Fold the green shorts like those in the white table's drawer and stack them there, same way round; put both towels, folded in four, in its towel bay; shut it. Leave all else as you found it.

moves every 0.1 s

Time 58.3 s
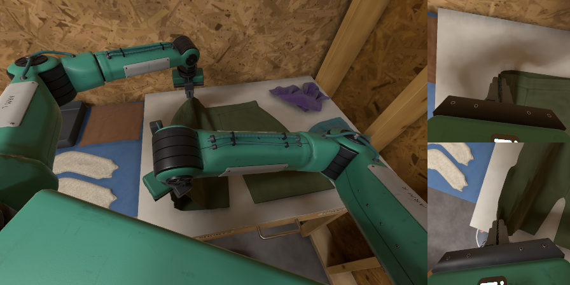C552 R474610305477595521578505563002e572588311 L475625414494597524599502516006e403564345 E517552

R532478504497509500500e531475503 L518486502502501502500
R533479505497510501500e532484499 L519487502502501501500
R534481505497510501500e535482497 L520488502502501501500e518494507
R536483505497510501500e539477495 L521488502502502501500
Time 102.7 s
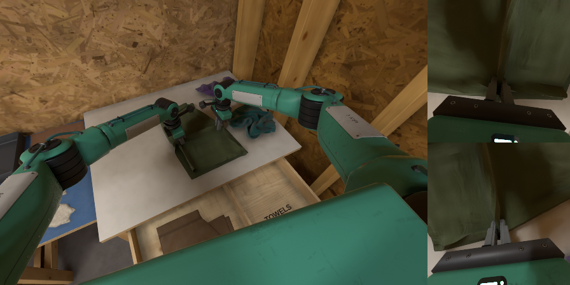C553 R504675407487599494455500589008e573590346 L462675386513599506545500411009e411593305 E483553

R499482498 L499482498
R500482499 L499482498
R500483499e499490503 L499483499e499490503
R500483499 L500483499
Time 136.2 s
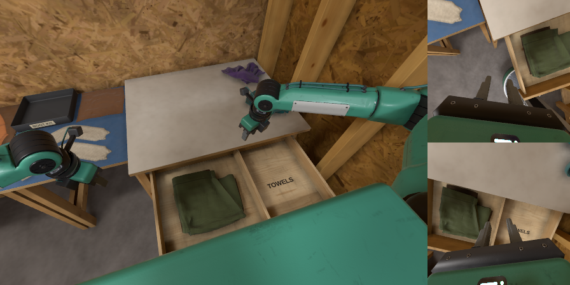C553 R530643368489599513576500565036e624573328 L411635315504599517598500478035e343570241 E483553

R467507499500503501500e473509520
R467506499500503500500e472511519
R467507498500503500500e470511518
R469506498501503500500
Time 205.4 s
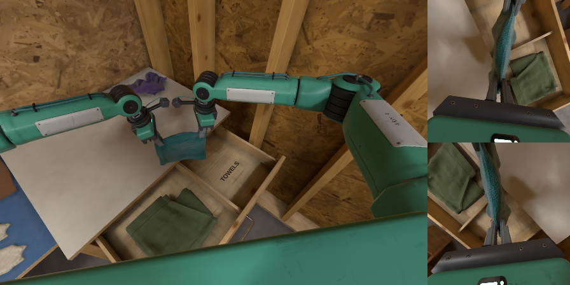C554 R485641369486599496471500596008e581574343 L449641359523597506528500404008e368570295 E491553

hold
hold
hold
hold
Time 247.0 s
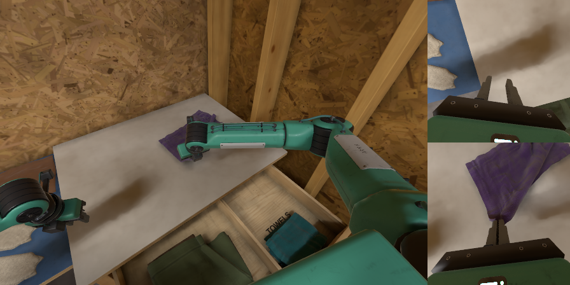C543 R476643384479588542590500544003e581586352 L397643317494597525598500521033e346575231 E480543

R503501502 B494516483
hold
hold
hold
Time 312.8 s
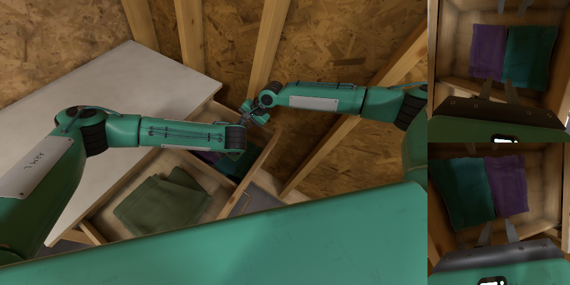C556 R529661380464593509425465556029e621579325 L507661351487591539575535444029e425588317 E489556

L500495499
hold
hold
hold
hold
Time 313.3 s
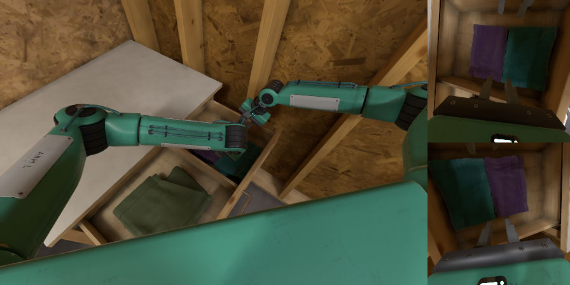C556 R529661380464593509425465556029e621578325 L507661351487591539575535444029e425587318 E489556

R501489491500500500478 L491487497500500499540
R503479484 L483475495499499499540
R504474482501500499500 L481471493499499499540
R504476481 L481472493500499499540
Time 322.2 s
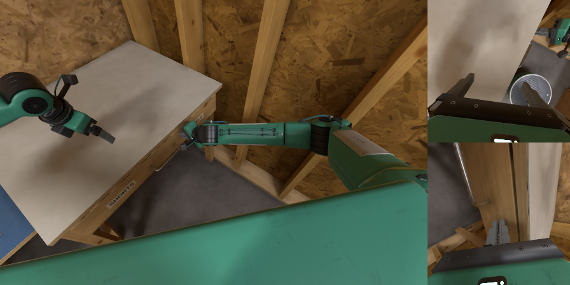C556 R463674380438563546449423538005e582610331 L407621341509597524593500464110e343561257 E489556

R491508506
R492508506
hold
R495508503
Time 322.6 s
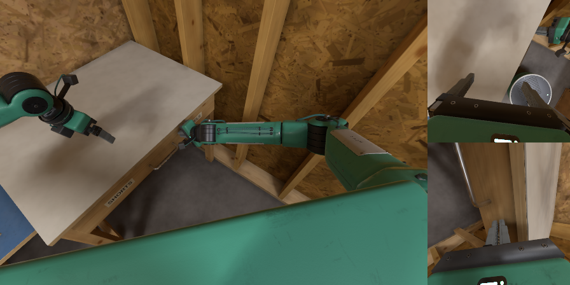C556 R461674382437563546450422538005e580610331 L407621341509597524593500464110e343561257 E489556

hold
hold
R495508503500499500500
R493508505501499502500
R492508505502500502500
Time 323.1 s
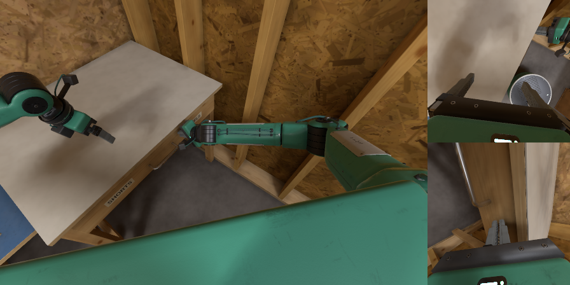C556 R460674382436561547451421536005e580611330 L407621341509597524593500464110e343561257 E489556

R492508505502500502500
hold
hold
hold
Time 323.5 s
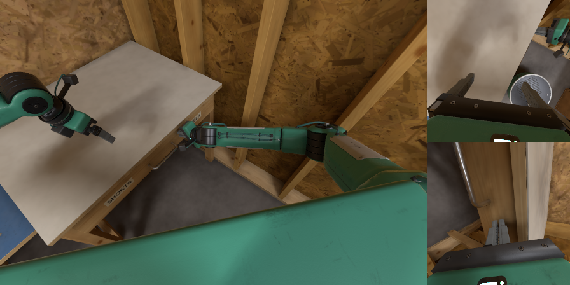C556 R460674383434557549454418534004e580614328 L407621341509597524593500464110e343561257 E489556

R499506500
R505504496
R510498491
R515494487 L502497497
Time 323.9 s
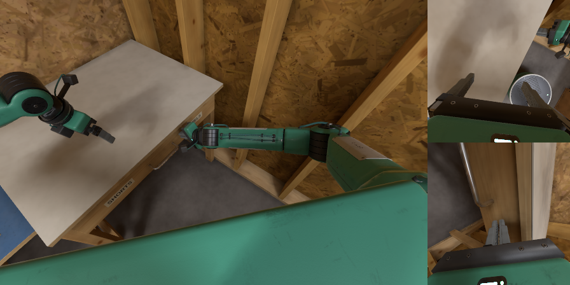C556 R463675379435559548453419535004e584614326 L408621340509597524593500464110e344561255 E489556

R517494487
R516495488
R515496489
R514496491
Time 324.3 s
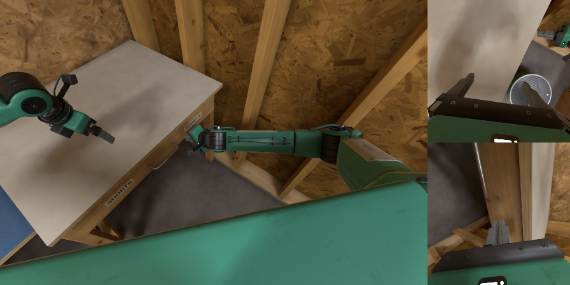C556 R469673375435559548452419535004e591614324 L408621340509597524593500464110e343561255 E489556

R508497494
hold
hold
hold
hold
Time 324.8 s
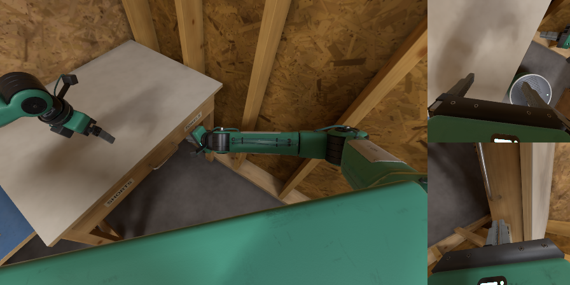C556 R471673373435559548452419535004e594614323 L408621340509597524593500464110e344561255 E489556

hold
R502500499
hold
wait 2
R509492494498500498540
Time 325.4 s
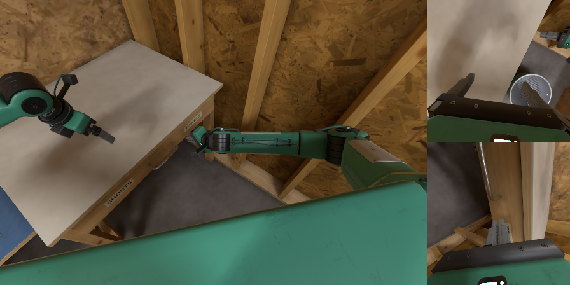C556 R472673373435559548452419535004e594614323 L408621340509597524593500464110e343561255 E489556

R518484488496500495540
R521481486495500493540
R520482485494500493540
R519482485494500493540
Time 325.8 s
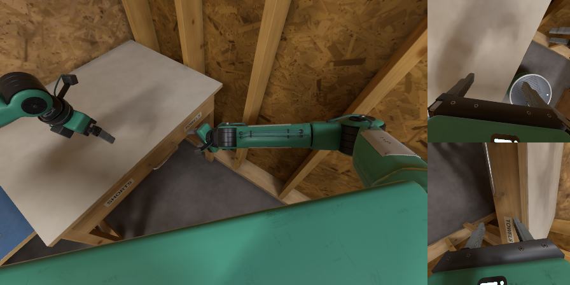C556 R479666368441568543446426540075e601604327 L408621340509597524593500464110e343561255 E489556

R519482485495500493535
R519482485495500493500
R519481486495500493500
R520482486495500493500e510475507
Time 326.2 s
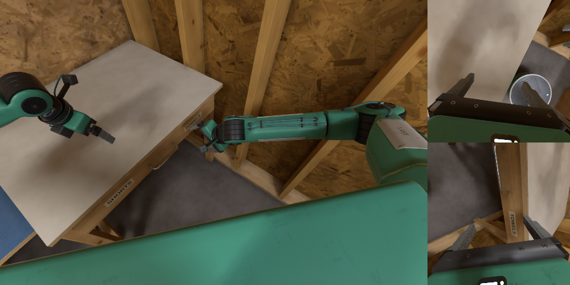C556 R488658362448577538438436546110e606594329 L408621340509597524593500464110e343561255 E489556

R518483486495500493500e509477506
R511489491
hold
hold
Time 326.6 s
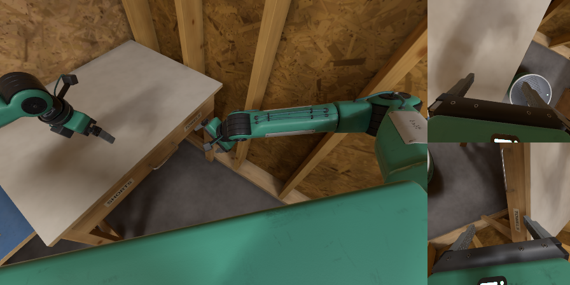C556 R493653358453582534434442548110e609589330 L408621340509597524593500464110e343561255 E489556

hold
hold
hold
hold
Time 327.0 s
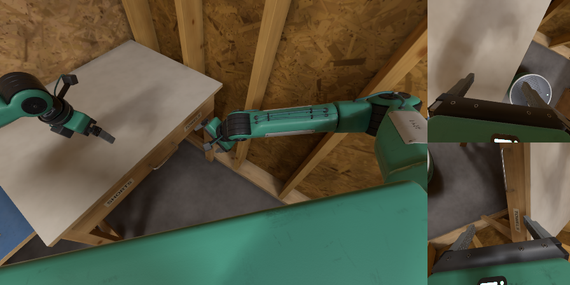C556 R493653358453582534434442548110e609589330 L408621340509597524593500464110e343561255 E489556

hold
hold
hold
hold
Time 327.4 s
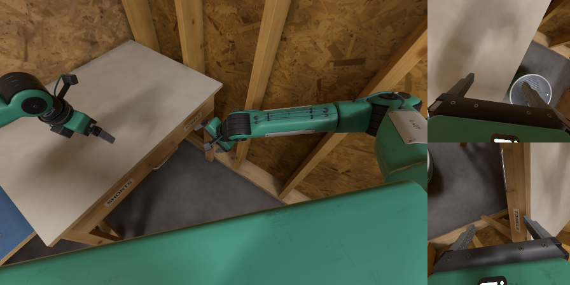C556 R493653358453582534434442548110e609589330 L408621340509597524593500464110e343561255 E489556

done
